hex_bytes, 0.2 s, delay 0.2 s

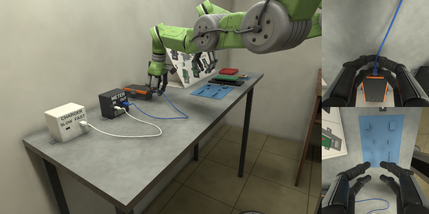R 197 221 980, 0 100 0, 81 0 -59, 21, tips 18 -18 146, 18 18 147, -18 18 147, -18 -19 147. L -36 296 904, -13 98 12, -60 2 -80, 0, tips 19 2 145, 18 -7 145, -18 -11 146, -18 11 146. Base. Camera 343, -2 38 92, 100 5 0

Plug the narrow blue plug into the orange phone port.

800800800800800800D5C800800800800800800800800800800800800824802804800800800FFF8008008008008008008008008008008008008057FF800
